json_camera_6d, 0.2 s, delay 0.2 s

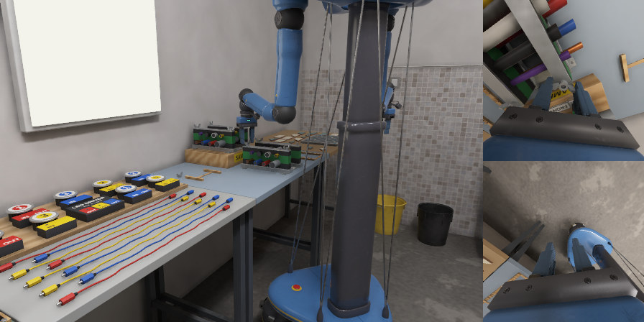R 762 -161 1895, 1 97 24, 49 20 -85, 34. L 28 -102 1783, 1 97 24, -93 9 -36, 41. Base. Camera 456, -1 -97 -23
{"right": {"position": [0.762, -0.161, 1.895], "rotation": [0.872, -0.123, 0.473, 0.489, 0.202, -0.849], "gripper": 0.034}, "left": {"position": [0.028, -0.102, 1.783], "rotation": [0.372, 0.216, -0.903, -0.928, 0.095, -0.360], "gripper": 0.041}, "base": [0.000, 0.000, 0.000]}

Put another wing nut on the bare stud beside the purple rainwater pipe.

{"right": {"position": [0.762, -0.161, 1.895], "rotation": [0.872, -0.123, 0.473, 0.489, 0.202, -0.849], "gripper": 0.034}, "left": {"position": [0.028, -0.100, 1.784], "rotation": [0.372, 0.216, -0.903, -0.928, 0.095, -0.360], "gripper": 0.056}, "base": [0.000, 0.000, 0.000]}
